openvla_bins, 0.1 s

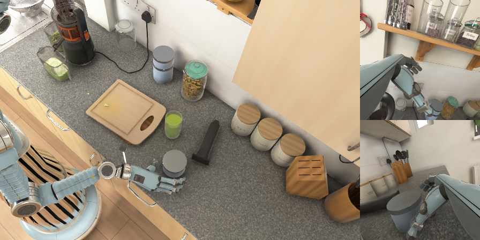R -46 203 1190, 53 -25 81, 79 48 -37, 108, tips 16 14 122, 25 165 121, 7 165 121, -11 165 117, -28 163 95. L -359 -521 1033, 62 73 30, -61 68 -40, 108, tips 16 -23 126, 25 -155 127, 7 -155 127, -11 -156 122, -28 -156 103. Camera 2094, 7 -49 -87

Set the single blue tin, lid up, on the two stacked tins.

132 125 134 128 128 128 255 128 127 127 128 127 128 128 127 128 128 128 128 128 128 128 128 128 128 128 128 128 255 128 128 128 128 128 128 128 128 128 128 128 128 128 128 128
